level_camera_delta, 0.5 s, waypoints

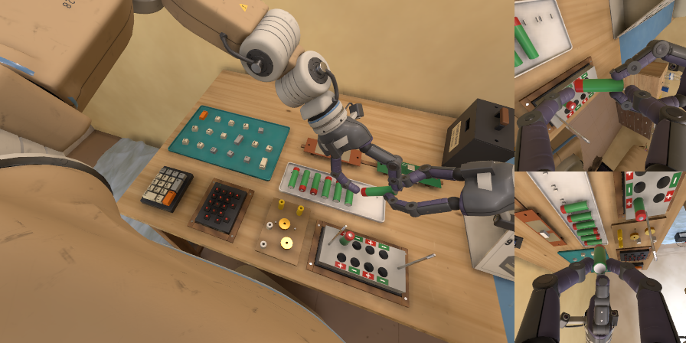R 249 350 195, -53 76 37, -58 0 -82, 12, tips 0 -15 146, 0 14 147. L 219 359 211, 63 64 -44, 53 -77 -37, 63, tips 0 39 146, 0 -40 147. Base. Head 35 56. Camera 523, 0 83 56, 100 0 0

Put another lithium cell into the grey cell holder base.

R482530467484480457488t500516493i500476489 L496510517484476518513t500508500i500494500 B500500500
